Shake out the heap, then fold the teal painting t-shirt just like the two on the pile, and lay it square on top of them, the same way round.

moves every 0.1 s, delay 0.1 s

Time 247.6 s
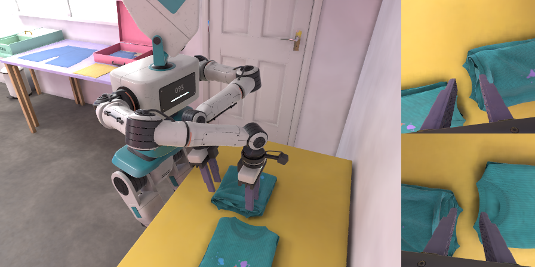C532 R540674421507600502454505411040e464591402 L510674442525596493544495590040e542599502

R498500498 L505500504500498500500 B500500488
R498500499 L505500505500498500500 B501500486
R498500499 L505500506500498500500 B501500485
R498500498500501500500 L507500506500498500500 B501500485
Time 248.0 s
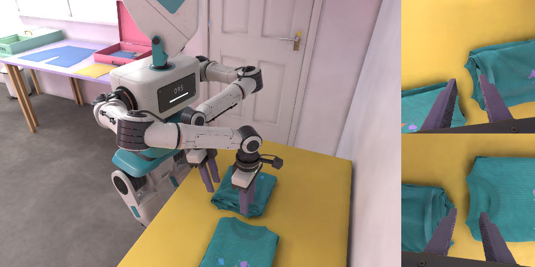C532 R535674417507600502450505414040e459591401 L509674441525596493544495590040e544599500

L507500507500497500500 B501500485
L507500508500497500500 B501500484
R499500499 L508501507501497500500 B501500483
L508500507501497500500 B502500483
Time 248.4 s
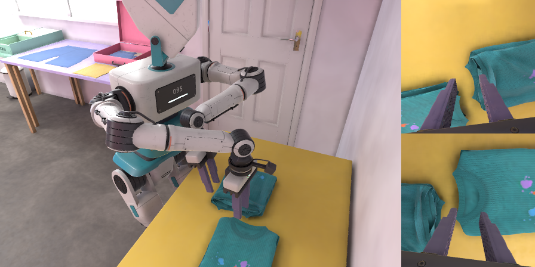C532 R530674412507600501445505416040e453591400 L509674441525596492545495589040e546598497

R499500499 L508500508500496500500 B502500483
L508500508500496500500 B501500482
L508500508500497500500 B501500482
L508500508500497500500 B501500483
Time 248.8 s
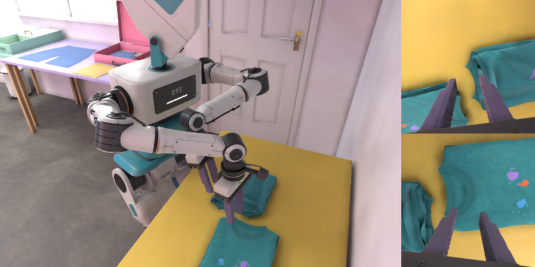C532 R524674407507600501441505420040e446591399 L509674440525597493545495589040e548598494

L509500507500497500500 B501500484
R501500500 L509500508500496500500 B501500484
L508500508500496500500 B501500485
R501500501 L508500507501497500500 B501500485
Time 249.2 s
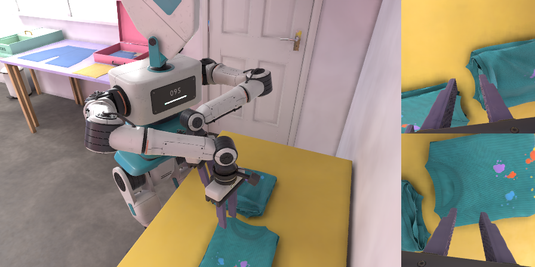C532 R518674403507600500437505423040e440591399 L509674441525596492545495589040e550598492

L507500507501497500500 B501500486
R501500501 L507500506500497500500 B501500487
R502500501 L507500506500498500500 B501500489
R503500501500499500500 L507500506500498500500 B501500490
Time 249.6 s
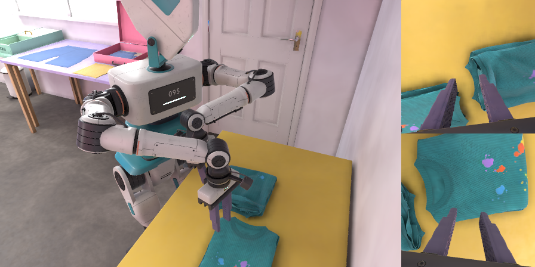C532 R514674400507600500433505426040e436591400 L509674441525597493545495589040e552597489

R502500501 L506500505500497500500 B501500491
R502500501 L505500504 B501500492
R502500501 L504500504500498500500 B501500493
R502500502500499500500 L504500504 B500500494
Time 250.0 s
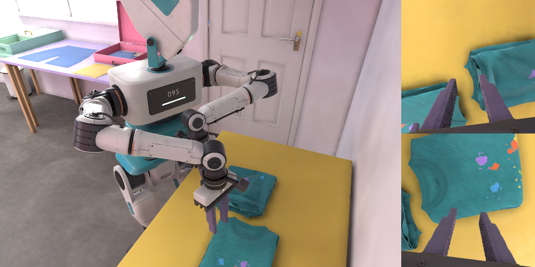C532 R512674398507600500432505427040e434591400 L509674441525597493545495589040e554597488

R503500502 L504500503500499500500 B500500496
R503500502 L503500502500499499500
R503500501500499500500 L502500502
R503500501 L502500502500499500500
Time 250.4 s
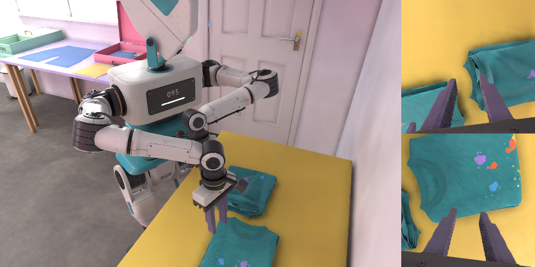C532 R511674398507600500432505427040e433591400 L510674442526596493543495590040e555597487

R502500501
hold
L500500500
R500500500
hold
